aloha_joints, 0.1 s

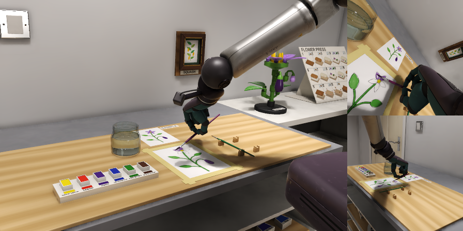R joints 12 54 58 109 70 -55 -97, 534 216 47, 11 -25 -96, 94 33 2, 0, tips 17 37 106, 19 53 109, 7 44 65, -10 42 58, -21 40 53. Torso joints 697. Base. Camera -306 469 359, 94 -20 -28, -19 -98 4
[0.207, 0.950, 1.015, 1.897, 1.217, -0.957, -1.699, 0.00, 0.017, 0.037, 0.106, 0.019, 0.053, 0.109, 0.007, 0.044, 0.065, -0.010, 0.042, 0.058, -0.021, 0.040, 0.053, 0.697, 0.000, 0.000, 0.000]

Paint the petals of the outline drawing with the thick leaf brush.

[0.234, 0.948, 1.027, 1.918, 1.206, -0.957, -1.697, 0.01, 0.018, 0.040, 0.105, 0.020, 0.049, 0.106, 0.006, 0.044, 0.065, -0.011, 0.043, 0.057, -0.020, 0.040, 0.054, 0.697, 0.000, 0.000, 0.000]
